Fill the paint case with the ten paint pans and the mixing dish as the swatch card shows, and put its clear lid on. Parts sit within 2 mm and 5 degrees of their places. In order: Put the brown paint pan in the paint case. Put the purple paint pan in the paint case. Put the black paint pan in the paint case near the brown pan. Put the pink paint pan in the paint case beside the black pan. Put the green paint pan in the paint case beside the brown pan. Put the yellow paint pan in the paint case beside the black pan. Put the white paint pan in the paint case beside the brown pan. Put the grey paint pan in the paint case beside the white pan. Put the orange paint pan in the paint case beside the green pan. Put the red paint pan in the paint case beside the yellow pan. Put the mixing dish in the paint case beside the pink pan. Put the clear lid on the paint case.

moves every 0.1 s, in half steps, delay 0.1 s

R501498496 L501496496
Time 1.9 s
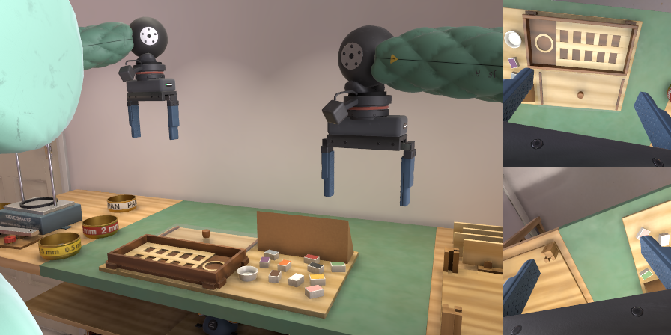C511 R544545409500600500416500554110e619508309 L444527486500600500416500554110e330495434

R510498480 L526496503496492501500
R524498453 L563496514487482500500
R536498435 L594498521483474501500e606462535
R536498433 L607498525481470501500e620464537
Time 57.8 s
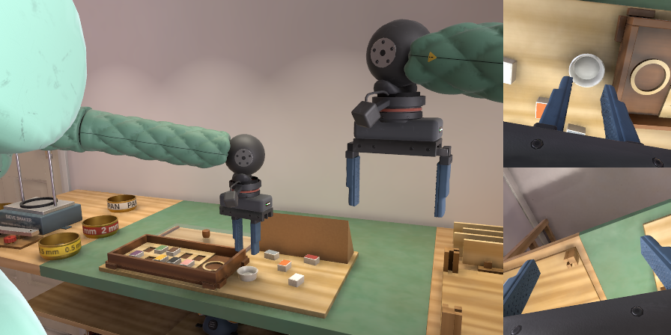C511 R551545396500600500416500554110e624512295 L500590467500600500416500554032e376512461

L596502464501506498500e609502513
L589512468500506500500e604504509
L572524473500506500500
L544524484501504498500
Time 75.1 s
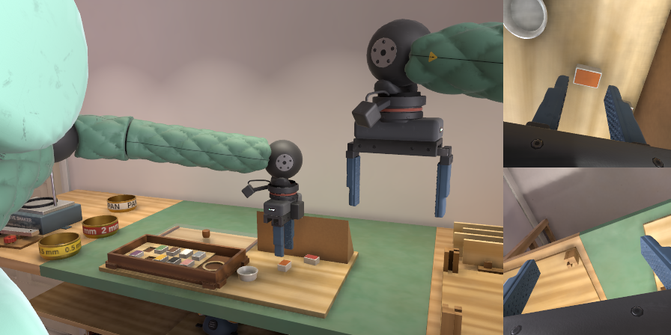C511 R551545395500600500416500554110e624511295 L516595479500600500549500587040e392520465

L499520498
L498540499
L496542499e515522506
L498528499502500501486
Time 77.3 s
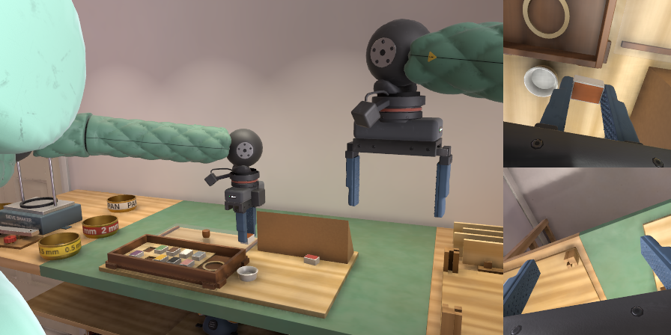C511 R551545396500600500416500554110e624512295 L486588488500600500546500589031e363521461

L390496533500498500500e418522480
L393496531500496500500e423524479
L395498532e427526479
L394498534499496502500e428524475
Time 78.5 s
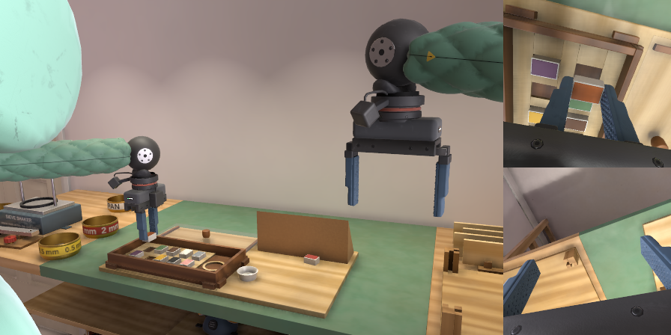C511 R551545396500600500416500554110e624512295 L429598507500600500542500591031e319537444

L503508497
hold
hold
hold
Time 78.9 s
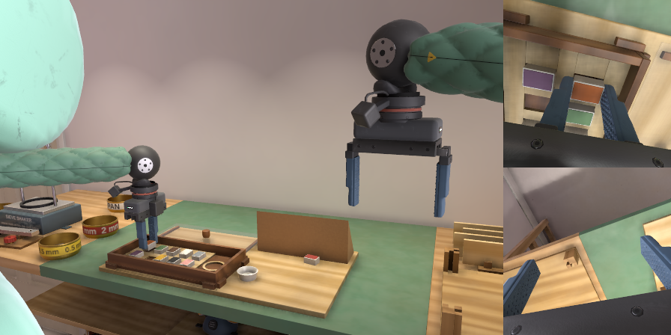C511 R551545396500600500416500554110e624512295 L429599507500600500542500591031e319538444

hold
L503494497
hold
hold
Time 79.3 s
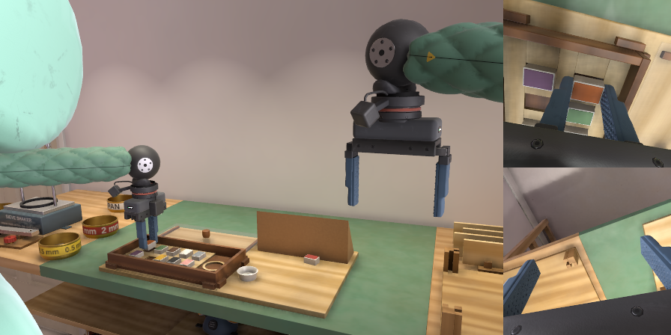C511 R551545396500600500416500554110e624512295 L430599507500600500542500591031e320537444

hold
L501500498
L501504498
L501508498
L501508498501498498500
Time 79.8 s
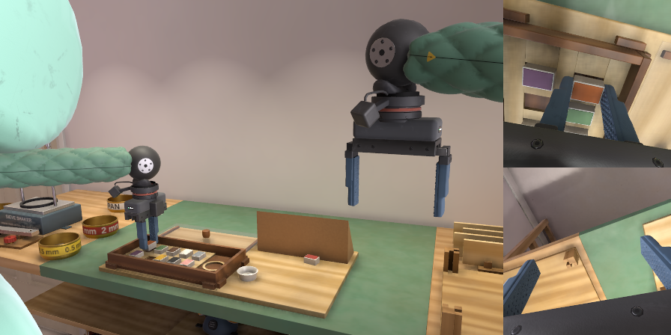C511 R551545396500600500416500554110e624512295 L430600507500600500542500591031e320538444

L501506496
L501500496500500500500
hold
L501498498
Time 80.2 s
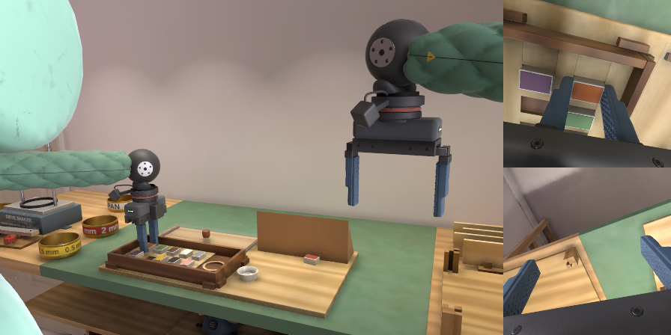C511 R551545396500600500416500554110e624512295 L430601506500600500541500591031e320538444

L501498498500500500510
L501498498500500500509
hold
hold
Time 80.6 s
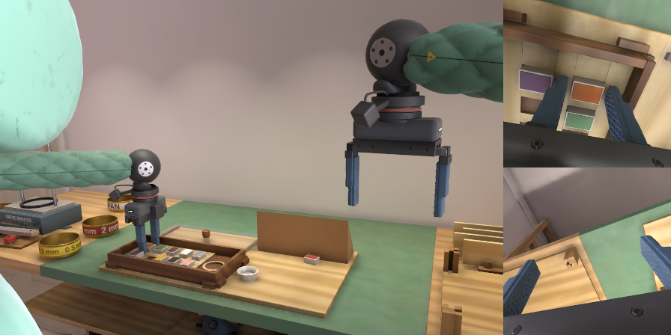C511 R551545396500600500416500554110e624512295 L430602507500600500541500591040e320538444

L501490496
L503462497501496498500e508482502
L512436495501492496500
L545436488502480492500
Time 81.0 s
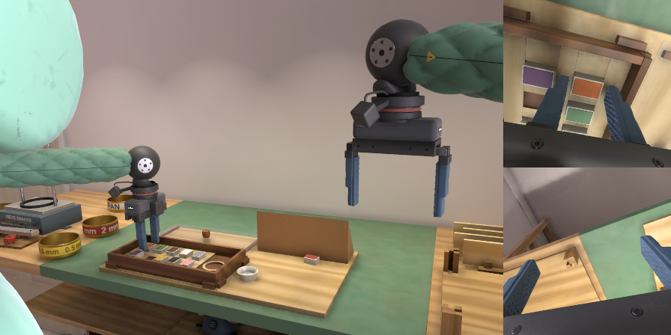C511 R551545396500600500416500554110e624512295 L431595506501600500539499592040e320536444

L579458479503470490500
L600476477503464488500e557472531
L602488478504462487500
L602492478504462487500
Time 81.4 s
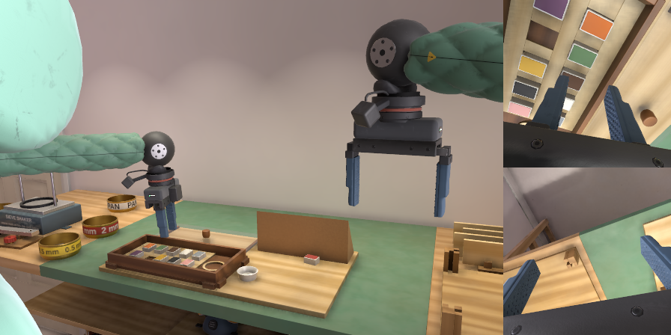C511 R551545396500600500416500554110e624512295 L449590503509600504515495599040e329531449

L601496475504464487500
L603496476504464487500e570478531
L603496476504462487500e575476530
L602494478504464487500e577478529
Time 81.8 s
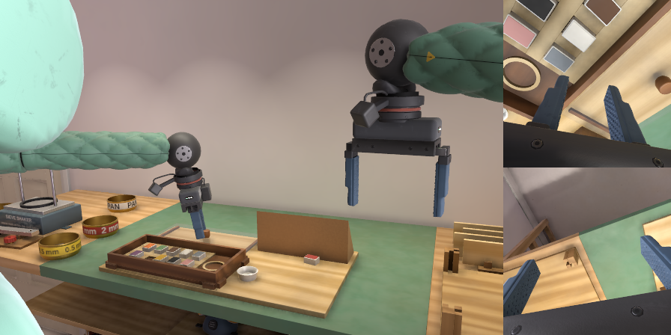C511 R551545396500600500416500554110e624512295 L471590498516598510487492599040e342526454

L602496478504464487500e579480527
L602496478504464487500e584482527
L600496477504464487500e584484525
L600494477504464485500e589482522
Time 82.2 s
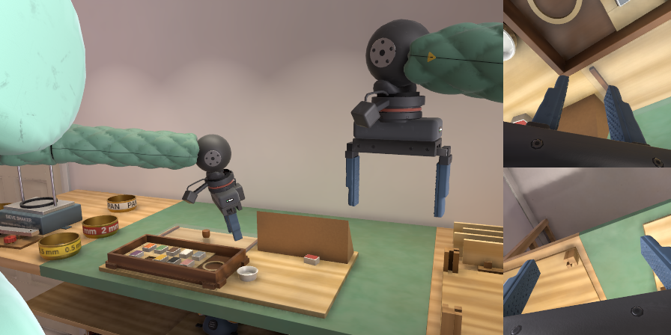C511 R551545396500600500416500554110e624512295 L495590494522596519458492590040e357521459

L599494477504462487500
L598494479504462487500
L598496479504464487500e599490517
L598500479504464487500e603486511
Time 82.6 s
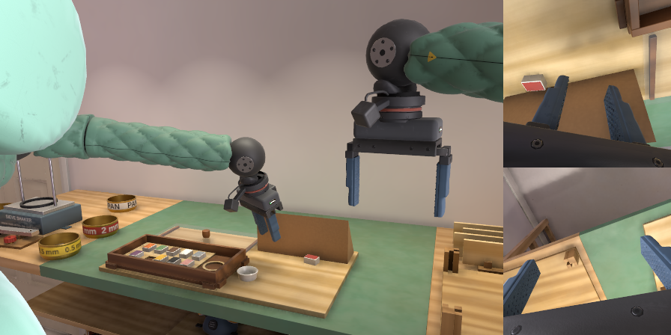C511 R551545396500600500416500554110e624512295 L516589490525593528434495575040e376517462

L596506478504464487500e610490509
L582518482504468487500e595506509
L567524486503472488500e581512507
L534516491502482492500
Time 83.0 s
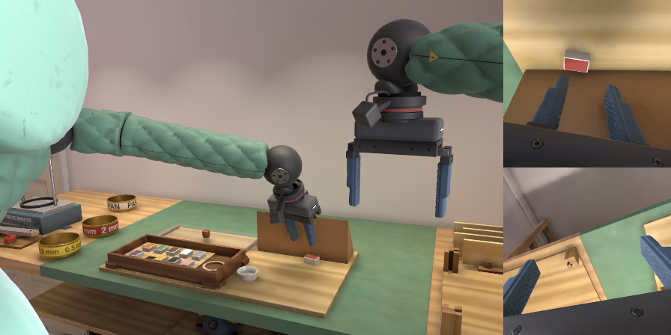C511 R552545395500600500416500554110e624512295 L532593487525590535420499560040e394515464

L510504495
hold
hold
hold
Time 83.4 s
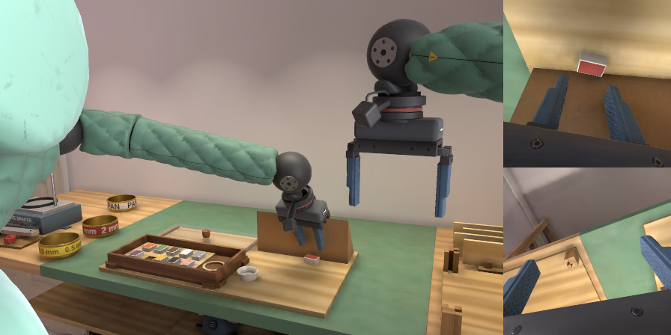C511 R551545395500600500416500554110e624512295 L533594486525590536418500557040e396516464

hold
L498498501
L496498501
L496498501
hold
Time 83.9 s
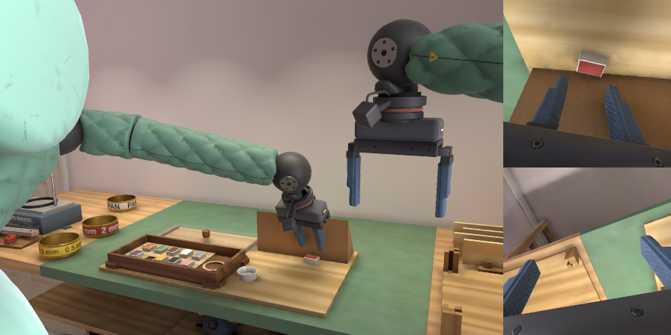C511 R552545395500600500416500554110e624512295 L533594486525590536418500558040e396516464

hold
hold
L498518499
L498538499
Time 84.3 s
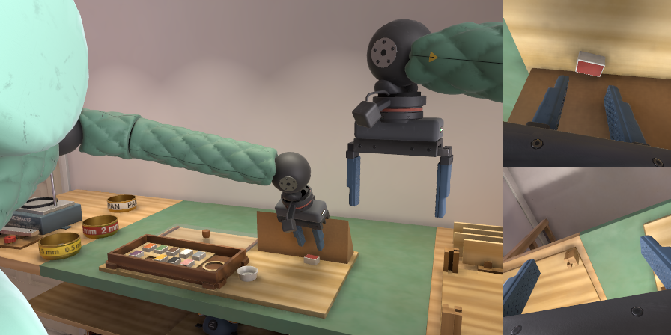C511 R552545395500600500416500554110e624512295 L533597487525590536418500558040e396517464

L498540499
L498528499500500500486e515518506
L496514499
hold
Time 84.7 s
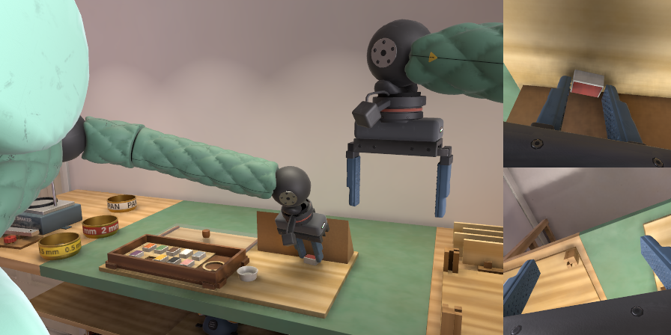C511 R552545396500600500416500554110e624511295 L533602487525590536418500558031e397519465

hold
hold
L496500499500500500494
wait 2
L496468499500502500500
L492438498500508500500
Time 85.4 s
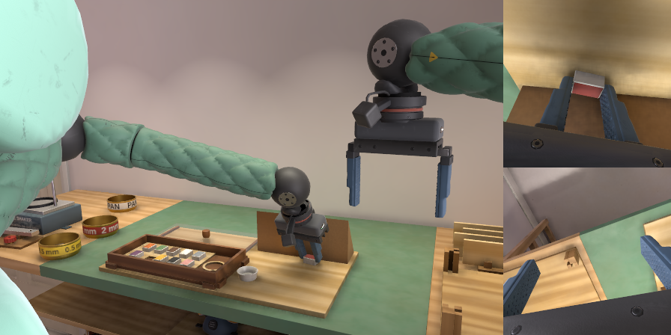C511 R552545396500600500416500554110e624511295 L533601487526590536419500558031e396519465

L469424499500518500500e460486495
L439434501500530500500e427492493
L416454502498536499500e402510494
L405476504498538499500e393528494
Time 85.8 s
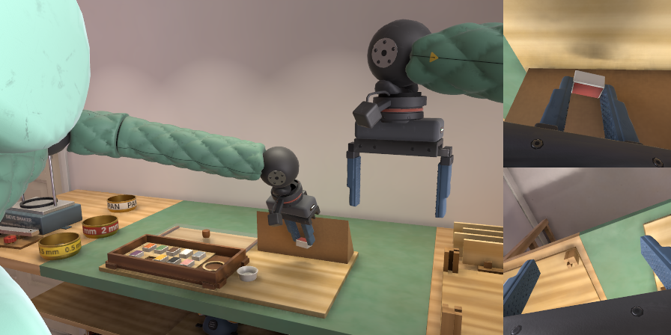C511 R552545395500600500416500554110e624511295 L525588487531590532428500570031e380516463

L400492506500538500500e392538491
L403496505500538500500e398538487
L401498502499538502500e401540483
L403496503499538502500e406542481
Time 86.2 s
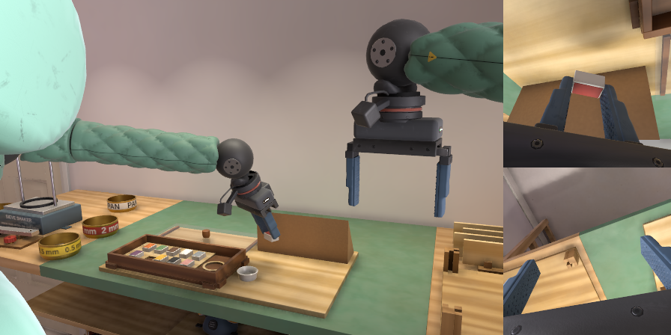C511 R551545396500600500416500554110e624512295 L504587488538590522450500587031e356523459

L401498502500538500500e409540476
L401498502500536500500
L401498502500536500500
L401498502499538502500
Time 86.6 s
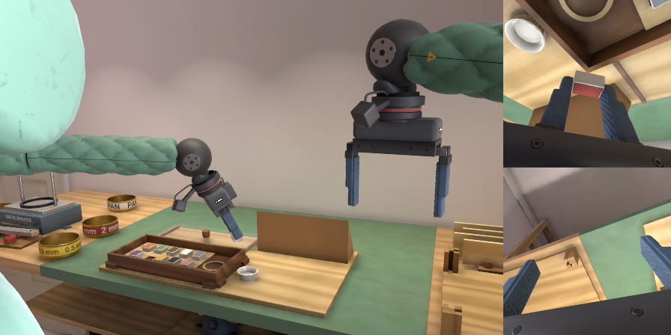C511 R551545396500600500416500554110e624512295 L483587489543590511476500597031e334532452

L404498501499538502500
L401496502500538500500e437534467
L399496502500538500500e436528462
L399496502500538500500e446528465
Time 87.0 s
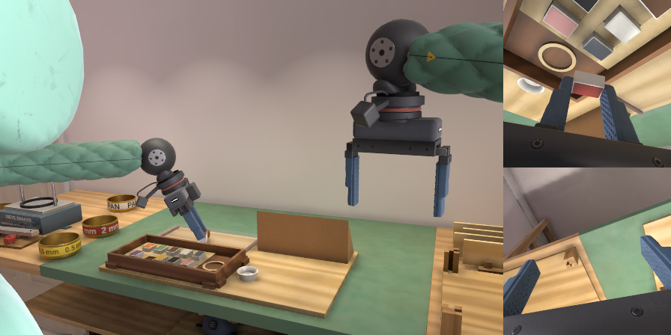C511 R551545396500600500416500554110e624512295 L462587490544590499503500600031e318540443

L402500500499538502500e451526467
L404504501499536502500
L408518500502536501500
L423532500500534500500
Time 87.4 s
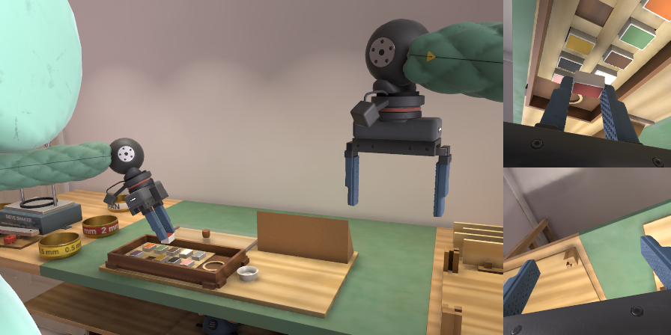C511 R551545396500600500416500554110e624512295 L439589490542590486533500594031e306546435

L456544500499520502500
L485546500
L501528498502502501500
hold
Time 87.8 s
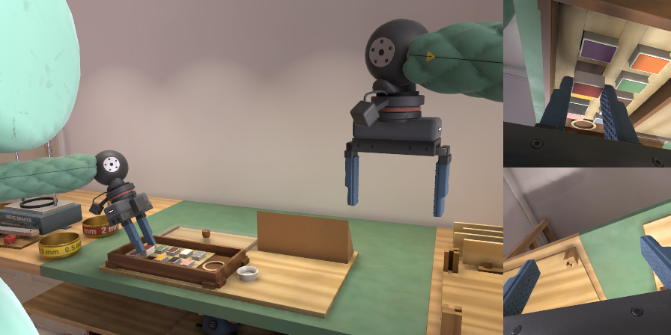C511 R551545396500600500416500554110e624512295 L433598491540590482541500591031e304549433

hold
hold
hold
hold
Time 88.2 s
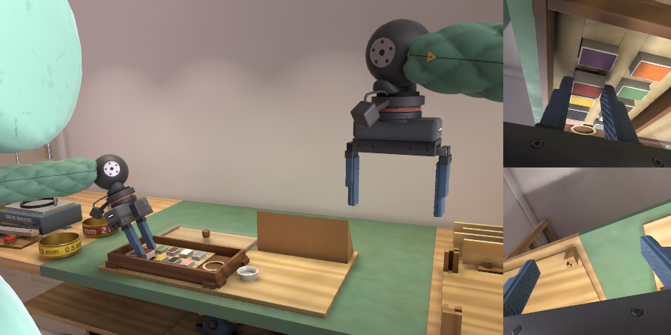C511 R551545396500600500416500554110e624512295 L433598491540590482542500591031e304549433

L503496497
L504494495
hold
hold
hold
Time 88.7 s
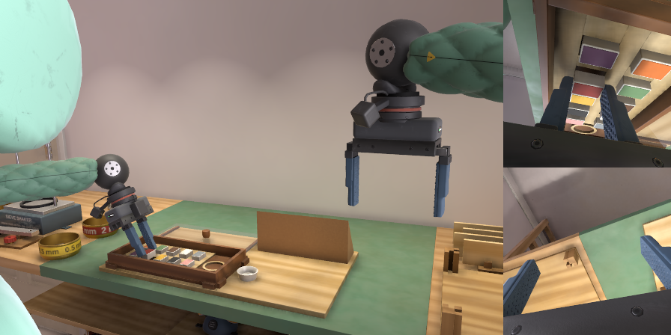C511 R551545396500600500416500554110e624512295 L433598490540590482542500591031e304549433

L501500498
L501504498
L501508498
L501510498
L501506498
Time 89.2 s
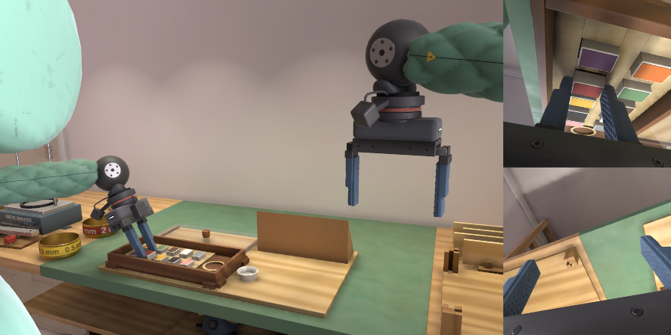C511 R551545396500600500416500554110e624512295 L433600491540590482542500591031e304550433

hold
hold
L501498498500500500510
L501498498500500500509
hold
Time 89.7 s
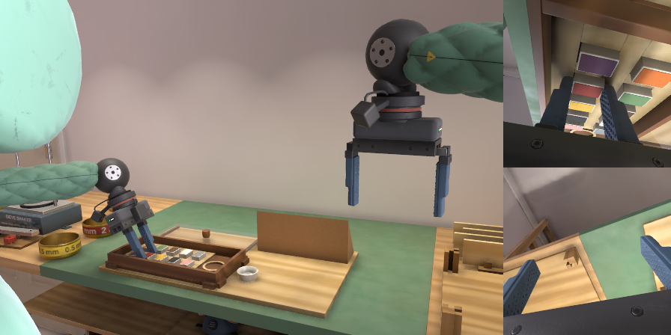C511 R551545396500600500416500554110e624512295 L433600491540590482542500591034e304550433

hold
L503478497
L506448493501500502500
L529436486504500507518e534470527
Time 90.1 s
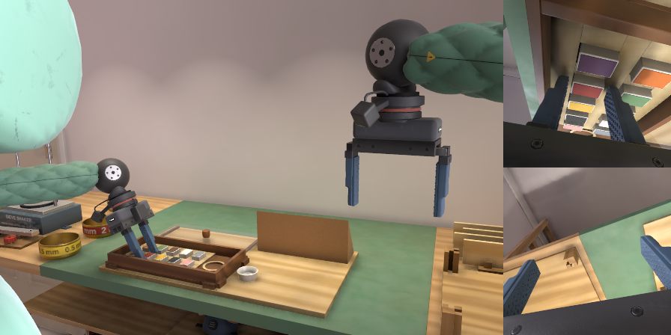C511 R551545396500600500416500554110e624512295 L434598491540590482542500591040e305549434

L566452474508502515500e559454547
L594470465510504517500e584452562
L603488461509504519500e595454565
L601496461509502519500e602454563
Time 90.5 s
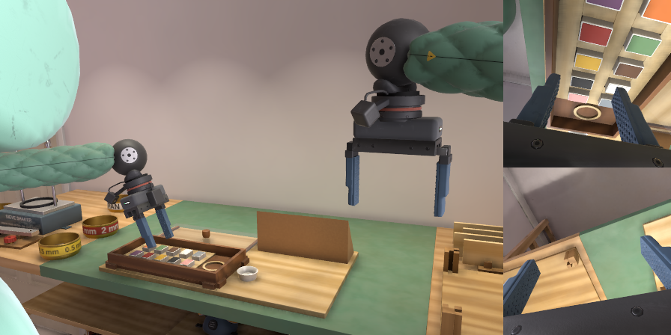C511 R551545396500600500416500554110e624512295 L448589485530594486543500590058e319540444

L601496461510502517500e606452558
L604496458510504517500e617450557
L602498459510504517500e622454552
L604500459510504517500e630456548
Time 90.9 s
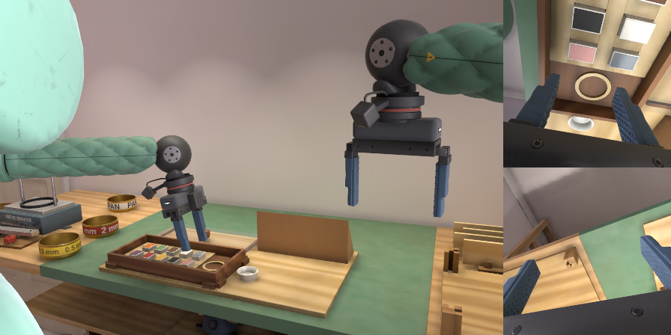C511 R551545396500600500416500554110e624511295 L473590476515599493546500589058e341529455

L601504463510502517500e634460541
L594510463510502517500e632464534
L578522469508502515500e619476527
L550524479505502510500
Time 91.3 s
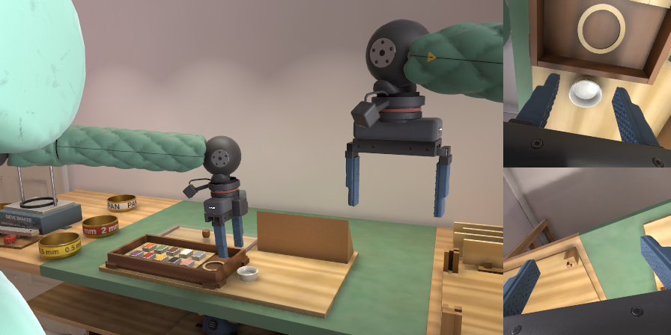C511 R551545396500600500416500554110e624512296 L490592470503600498547500588058e365521461

L522512490
L503500497502500501500
hold
hold
